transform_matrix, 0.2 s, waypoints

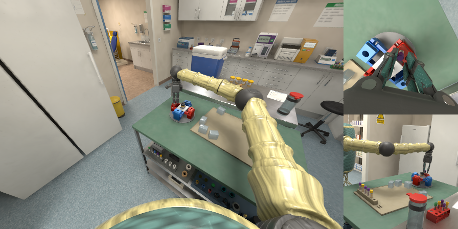R 918 -212 129, -3 -1 -100, 96 -27 -2, 24. Base. Head -12 40. Camera 134 -18 646, 75 -15 -64, -20 -98 0
matrix: 0.275 0.961 -0.026 0.918 0.961 -0.275 -0.005 -0.212 -0.012 -0.023 -1.000 0.129; gripper: 0.024
base: 0.000 0.000 0.000
head: -0.201 0.694

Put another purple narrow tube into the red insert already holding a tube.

matrix: 0.274 0.961 -0.026 0.917 0.962 -0.275 -0.007 -0.212 -0.013 -0.023 -1.000 0.132; gripper: 0.030
head: -0.199 0.694
